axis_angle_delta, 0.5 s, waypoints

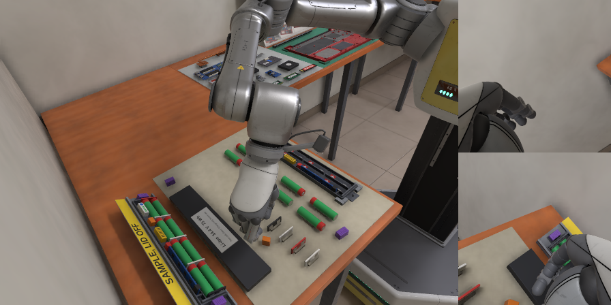R 719 -105 59, -14 -7 -99, 93 34 -16, 9, tips 17 33 122, 18 69 123, 7 47 80, -11 43 71. L 625 299 306, 0 0 -100, -100 0 0, 104, tips 9 10 133, 25 -112 135, 6 -113 135, -11 -113 131. Base. Camera 930 140 530, -41 -64 -65, -79 61 -10

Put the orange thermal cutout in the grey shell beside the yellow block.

right position: 0.8 0.4 -0.2; rotation: 0.03 -0.04 1.00 7.9; thumb: 0.0 0.0 0.0; middle: 0.0 0.0 0.0; ring: 0.0 0.0 0.0
left position: 0.0 0.0 0.0
base: 0.0 0.0 0.0
